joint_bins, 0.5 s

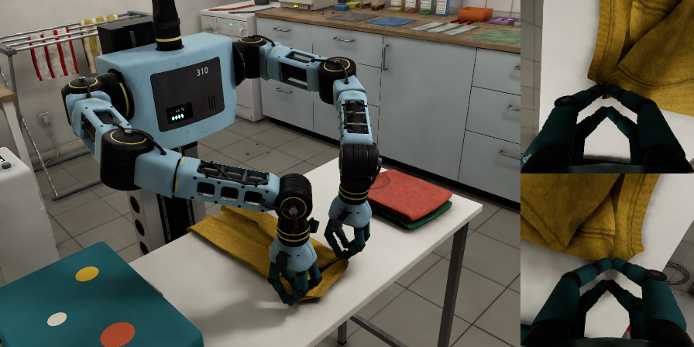R joints 85 16 -102 61 94 -78 29, 561 -96 31, -4 -1 -100, 96 28 -4, 0, tips 19 -2 130, 19 13 130, -19 5 132, -19 -4 132. L joints 86 15 -102 61 98 -79 63, 547 79 38, -10 -3 -99, -95 -30 10, 0, tips 19 6 131, 19 -9 132, -19 -4 131, -19 4 131. Torso joints 663. Base. Camera 1103 -593 688, -69 56 -47, 65 76 -6

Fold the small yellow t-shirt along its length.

126 128 127 128 128 129 135 0 128 128 128 128 128 128 128 128 128 128 128 128 123 121 133 107 137 118 113 0 128 128 128 128 128 128 128 128 128 128 128 128 128 128 128 128
